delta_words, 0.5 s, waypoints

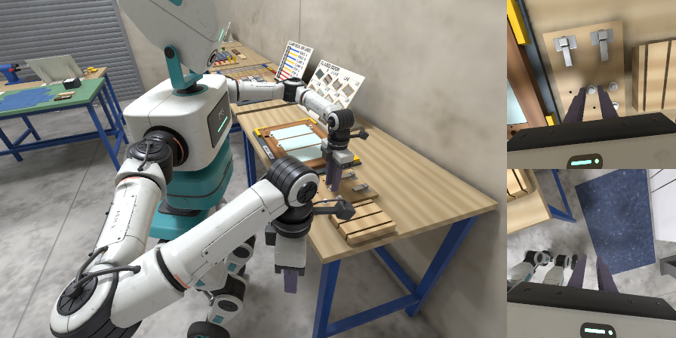R 41 493 292, 0 100 -1, -17 0 -99, 24. L 243 607 720, 0 100 1, 28 1 -96, 30. Base. Camera 629, -4 58 81, 100 7 0

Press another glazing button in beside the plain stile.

R right 0 L down 7 away 1 tipaway 0 close 30
